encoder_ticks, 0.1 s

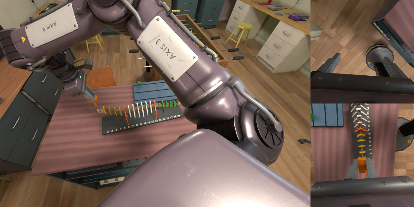R joints 120 3 -138 68 -77 44 85, 558 -144 253, -14 -21 -97, -84 54 0, 19. L joints 136 58 -136 100 -81 21 124, 472 367 266, 0 0 -100, 0 -100 0, 110. Torso joints 831. Base. Head -47 51. Camera 108 -54 676, 42 -46 -78, -74 -68 0
3411,2078,483,2827,1174,2550,3011,19,3591,2712,499,3188,1129,2283,3463,110,831,0,0,2048,1509,2633

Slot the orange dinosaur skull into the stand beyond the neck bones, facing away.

3402,2080,484,2825,1179,2542,3016,0,3590,2711,499,3188,1130,2283,3462,110,831,0,0,2048,1510,2633
